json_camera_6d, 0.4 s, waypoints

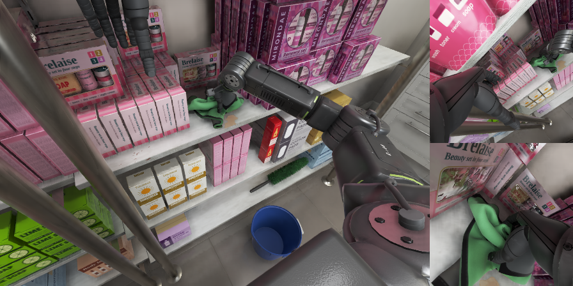R -3 -132 693, -3 63 77, -49 -69 54, 48, tips 12 6 104, 18 67 105, 4 67 105, -10 68 102, -23 73 92. L -99 -118 264, 0 68 73, 49 64 -59, 81, tips 13 10 103, 18 -89 104, 3 -90 105, -11 -90 102, -24 -88 86. Camera 1443, 0 -68 -74
{"right": {"position": [-0.003, -0.132, 0.693], "rotation": [-0.873, 0.361, -0.327, -0.487, -0.686, 0.541], "gripper": 0.048, "thumb": [0.012, 0.006, 0.104], "index": [0.018, 0.067, 0.105], "middle": [0.004, 0.067, 0.105], "ring": [-0.010, 0.068, 0.102], "little": [-0.023, 0.073, 0.092]}, "left": {"position": [-0.099, -0.118, 0.264], "rotation": [0.874, -0.356, 0.329, 0.485, 0.642, -0.594], "gripper": 0.081, "thumb": [0.013, 0.010, 0.103], "index": [0.018, -0.089, 0.104], "middle": [0.003, -0.090, 0.105], "ring": [-0.011, -0.090, 0.102], "little": [-0.024, -0.088, 0.086]}}

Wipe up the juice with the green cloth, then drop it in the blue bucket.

{"right": {"position": [-0.003, -0.126, 0.691], "rotation": [-0.873, 0.361, -0.328, -0.486, -0.687, 0.540], "gripper": 0.025, "thumb": [0.012, 0.013, 0.104], "index": [0.018, 0.059, 0.105], "middle": [0.004, 0.059, 0.105], "ring": [-0.010, 0.060, 0.102], "little": [-0.023, 0.066, 0.092]}, "left": {"position": [-0.100, -0.119, 0.265], "rotation": [0.874, -0.357, 0.329, 0.485, 0.642, -0.593], "gripper": 0.081, "thumb": [0.013, 0.010, 0.103], "index": [0.018, -0.089, 0.104], "middle": [0.003, -0.090, 0.105], "ring": [-0.011, -0.090, 0.102], "little": [-0.024, -0.088, 0.086]}}
